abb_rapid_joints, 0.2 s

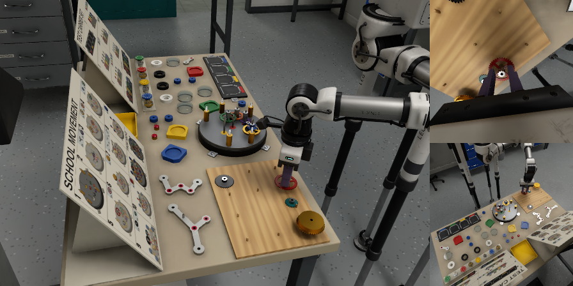R joints -98 96 95 129 88 82 1, 549 202 43, 0 -1 -100, -54 -84 1, 27. Torso joints 656. Base. Camera 926 861 702, -21 -76 -61, -97 24 4
MoveAbsJ [-97.8,96.2,94.7,129.5,87.6,82.3,1.2], vmax, fine, tool0;
g_MoveTo 27.3;
Set_torso [655.8];
Set_base [0.0,0.0,0.0];

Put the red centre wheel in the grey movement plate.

g_MoveTo 0.3;
Set_base [-0.1,0.0,0.0];
